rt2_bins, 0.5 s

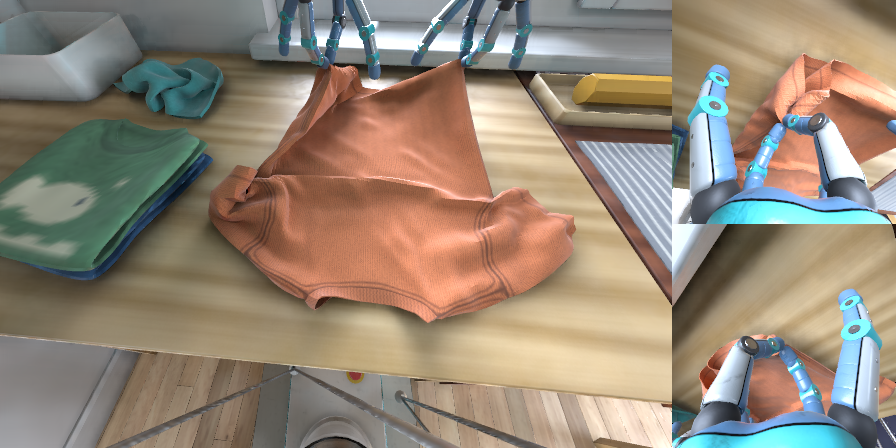R 558 -197 75, 2 4 -100, -100 0 -2, 0, tips 0 -9 122, 75 0 122, 0 2 118, -75 0 122. L 533 15 86, 2 -3 -100, 86 -51 3, 0, tips 0 7 121, 75 0 122, 0 -6 120, -75 0 122. Base. Head 0 56. Camera 148 0 239, 56 0 -83, 0 -100 0

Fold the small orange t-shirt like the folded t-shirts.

0 129 127 139 128 124 123 255 128 128 128 128 128 128 128 128 128 128 128 128 139 151 139 126 126 160 255 128 128 128 128 128 128 128 128 128 128 128 128 128 128 128 128 128
